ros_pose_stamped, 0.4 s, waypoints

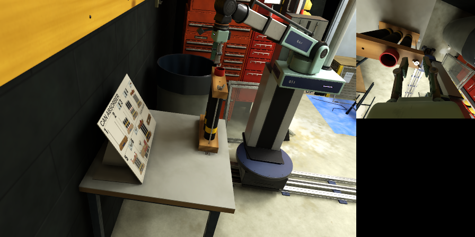R 403 -548 365, -1 -1 -100, -94 -34 1, 36. Camera 1521 -625 731, -84 -5 -54, -12 99 9
pose: {position: {x: 0.4031, y: -0.5479, z: 0.3648}, orientation: {x: 0.820, y: -0.573, z: -0.001, w: 0.004}}
gripper: {position: 0.0363}

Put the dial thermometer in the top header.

pose: {position: {x: 0.4139, y: -0.6431, z: 0.3184}, orientation: {x: 0.798, y: -0.603, z: -0.002, w: 0.003}}
gripper: {position: 0.0403}
